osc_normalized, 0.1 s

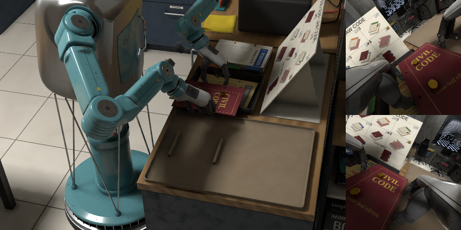R 425 -124 40, 1 33 -95, 100 -3 0, 34, tips 14 13 124, 15 81 125, 6 43 74. L 428 42 38, -1 -13 -99, -100 1 0, 35, tips 13 -13 124, 15 -81 125, 6 -44 75. Base. Camera 806 -1446 1143, -27 73 -63, 95 30 -5

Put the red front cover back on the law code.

[-0.004, 0.002, 0.034, 0.000, 0.000, 0.000, 0.28, 0.000, 0.000, 0.000, 0.000, 0.000, 0.000, 0.000, 0.000, 0.000, -0.005, 0.002, 0.035, 0.000, 0.000, 0.000, 0.27, 0.000, 0.000, 0.000, 0.000, 0.000, 0.000, 0.000, 0.000, 0.000, 0.000, 0.000, 0.000]
